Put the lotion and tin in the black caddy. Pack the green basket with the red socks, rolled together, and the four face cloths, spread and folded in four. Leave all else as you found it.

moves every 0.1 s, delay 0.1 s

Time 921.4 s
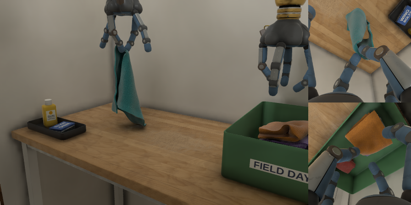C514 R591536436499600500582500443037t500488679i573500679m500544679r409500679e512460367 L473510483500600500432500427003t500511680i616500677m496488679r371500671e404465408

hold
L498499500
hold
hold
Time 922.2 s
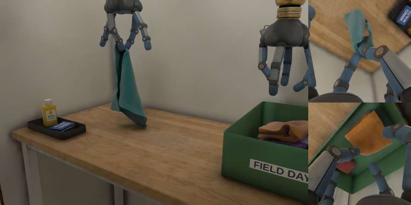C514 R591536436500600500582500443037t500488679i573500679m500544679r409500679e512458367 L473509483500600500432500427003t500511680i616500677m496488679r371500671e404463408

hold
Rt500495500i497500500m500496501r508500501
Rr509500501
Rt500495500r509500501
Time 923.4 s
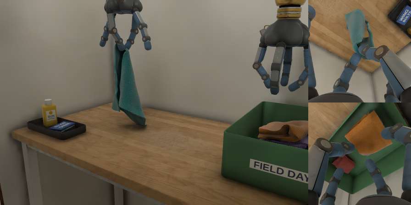C514 R591536436500600500582500443040t500471678i570500679m500531679r428500679e512458367 L473509483500600500432500427003t500511680i616500677m496488679r371500671e404463408

hold
hold
R493499500502498499500 L499499499500499500500
R487499500504496499500
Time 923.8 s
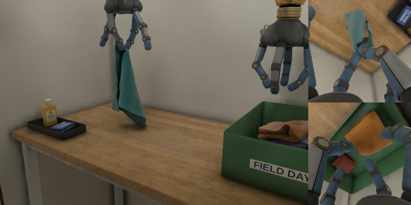C514 R591536436500600501582500443042t500468679i570500679m500530679r430500679e512458367 L473509483500600500432500427003t500511680i616500677m496488679r371500671e404463408

R481499500505494499500 L498499499500498500500
R476499501507492499500 L497499500500496500500
R472501501509490499500 L498499500500495500500
R470501502510490499500 L499499499500495500500
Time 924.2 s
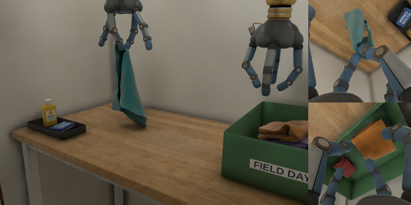C514 R582536437501599510588504452042t500468679i570500679m500530679r430500679e505462360 L473509483500600500435500424003t500511680i616500677m496488679r371500671e404463408

R469501502510490500500 L499498499501496500500
R469501502511489500500 L499498500501496500500
R470500502511489499500 L498499500500495500500
R470500502510490499500 L498499500500495500500
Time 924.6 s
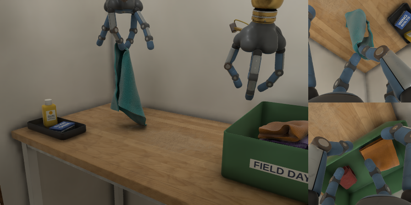C514 R569536438499597526595509469042t500468679i570500679m500530679r430500679e494465350 L473509483499600500441500419003t500511680i616500677m497488679r371500671e404463408

R469501502510490500500 L499499500500496500500
R470501502510490500500 L499499499500495499500
R471502502511490499500 L498499499500495499500
R470502502511489499500 L498498500500495500500
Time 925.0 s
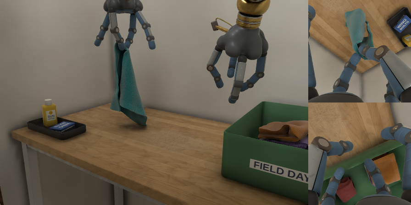C514 R555537440495592540598512486042t500468679i570500679m500530679r430500679e485466340 L473509483500600500447500415003t500511680i616500677m497488679r371500671e404463408

R470503502510489500500 L499498500500495500500
R471505503510490500500 L499499499500496500500
R471507504511490499500 L499499499500496500500
R471507504511490499500 L498499500500495500500
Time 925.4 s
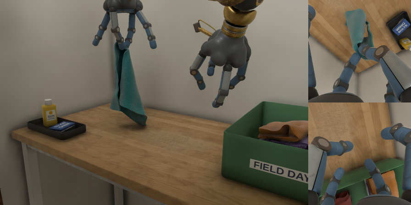C514 R544538442489586550599512502042t500468679i570500679m500530679r430500679e478466333 L473508483500600500453500412003t500511680i616500677m497488679r371500671e405463408

R471508504510490499500 L498499500500495500500
R472508506510489499500 L499499500500495500500
R471509506511489500500 L499498499500495500500
R472509506511490500500 L499498499500496500500
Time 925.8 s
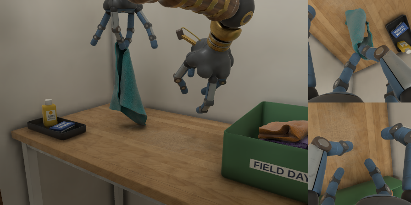C514 R531542445482577561598508519042t500468679i570500679m500530679r430500679e473466328 L473508483500600500460500408003t500511680i616500677m498488679r371500671e405463407

R472510505510490499500 L499499500500496500500
R472510505510490499500 L499499500500495500500
R472509506511490499500 L498499499500495500500
R472509506511489500500 L498499499500495500500
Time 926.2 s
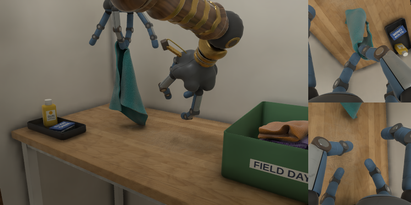C514 R517547448471566570593502537042t500468679i570500679m500530679r430500679e472466325 L473508483499600500467500405003t500511680i616500677m498488679r371500671e406463407

R472509506510489500500 L499499499500495500500
R472509506510490499500 L499498499500496500500
R472510506510490499500 L499498499501496500500
R472510506510489499500 L499499499501495500500
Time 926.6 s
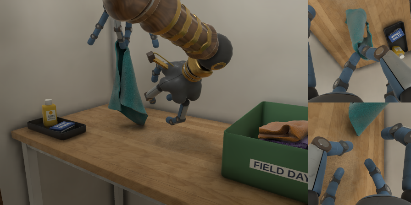C514 R506550451461556573586495550042t500468679i570500679m500530679r430500679e473466326 L473508483499600500473500404003t500511680i616500677m498488679r371500671e406463407

R472509506510489499500 L499499499500495500500
R473509506510490499500 L499499499500496499500
R475508506509491499500 L499499499500496499500
R478507505508492500500 L498499500500496500500
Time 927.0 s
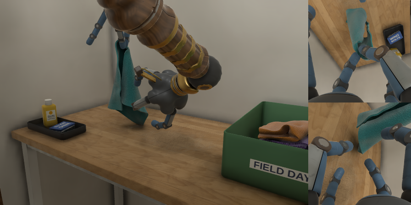C514 R492555454449544574576483563042t500468679i570500679m500530679r430500679e477466331 L473507483500600501481501402003t500511680i616500677m499488679r371500671e405463407

R482506503506493500500 L499499500500497500500
R488503502504495499500 L499499499500498500500
R493501501
R497500500500499500500
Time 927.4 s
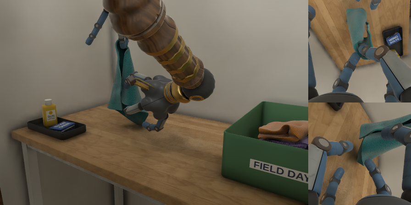C514 R485557456442538572570477568042t500468679i570500679m500530679r430500679e480467336 L473507483500600501486501401003t500511680i616500677m499488679r371500671e405463407

hold
hold
hold
hold
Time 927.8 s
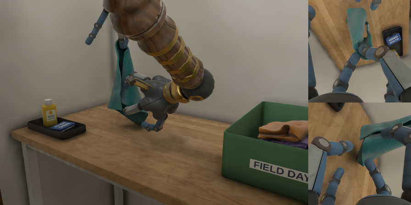C514 R485557456442538572570477568042t500468679i570500679m500530679r430500679e480467336 L473507483500600501485501401003t500511680i616500677m499488679r371500671e405463407

hold
hold
hold
hold
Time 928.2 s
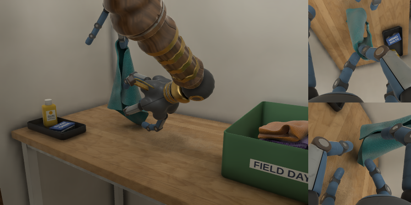C514 R485557456442538572570477568042t500468679i570500679m500530679r430500679e480467336 L473507483500600501485501401003t500511680i616500677m499488679r371500671e405463407

hold
Rt500498500i509500500m500496500
hold
Rt500498500i509500500m500496500
Ri509500499
Ri509500499
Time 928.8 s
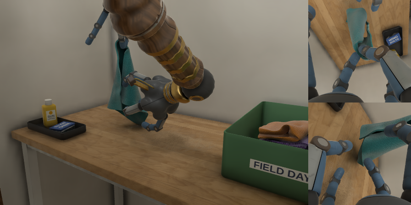C514 R485557456442538572570477568041t500466679i578500679m500526679r430500679e480467336 L473507483500600501485501401003t500511680i616500677m499488679r371500671e405463407

Ri509500499
Ri509500499
Ri509500499
Ri509500498
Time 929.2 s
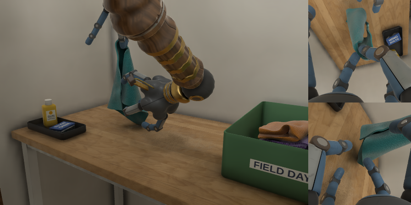C514 R485557456442538572570477568040t500465679i589500678m500525679r430500679e480467336 L473507483500600501485501401003t500511680i616500677m499488679r371500671e405463407

Ri509500498
Ri509500498
Ri509500498
Ri509500497
